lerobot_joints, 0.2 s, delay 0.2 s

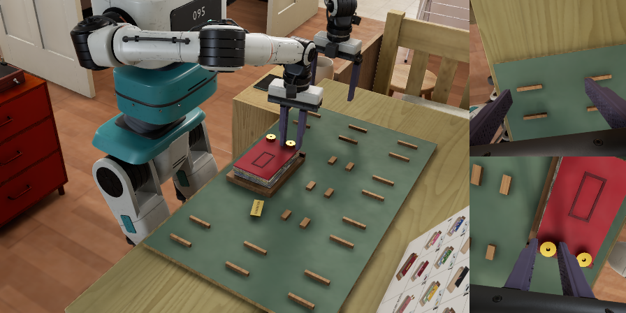R joints 102 -3 -111 89 -77 69 -12, 385 74 75, 0 0 -100, -99 -16 0, 32. L joints 92 76 -96 120 -91 87 -46, 374 343 106, 0 0 -100, 100 -1 0, 117. Torso joints 377. Base. Camera 863 -970 844, -43 69 -58, 84 54 1
{"right_j1.pos": 101.6, "right_j2.pos": -2.8, "right_j3.pos": -110.9, "right_j4.pos": 89.3, "right_j5.pos": -77.4, "right_j6.pos": 69.1, "right_j7.pos": -11.6, "right_grip.pos": 25, "left_j1.pos": 92.4, "left_j2.pos": 75.6, "left_j3.pos": -96.1, "left_j4.pos": 119.8, "left_j5.pos": -91.4, "left_j6.pos": 86.6, "left_j7.pos": -46.5, "left_grip.pos": 91, "t1.pos": 377.4, "forward.pos": 0.0, "left.pos": 0.0, "turn_left.pos": 0.0}

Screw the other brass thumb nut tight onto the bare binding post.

{"right_j1.pos": 98.4, "right_j2.pos": -1.7, "right_j3.pos": -107.5, "right_j4.pos": 89.3, "right_j5.pos": -81.0, "right_j6.pos": 72.4, "right_j7.pos": -64.8, "right_grip.pos": 25, "left_j1.pos": 92.4, "left_j2.pos": 75.5, "left_j3.pos": -96.1, "left_j4.pos": 119.8, "left_j5.pos": -91.4, "left_j6.pos": 86.6, "left_j7.pos": -46.5, "left_grip.pos": 91, "t1.pos": 377.3, "forward.pos": 0.1, "left.pos": 0.0, "turn_left.pos": 0.0}
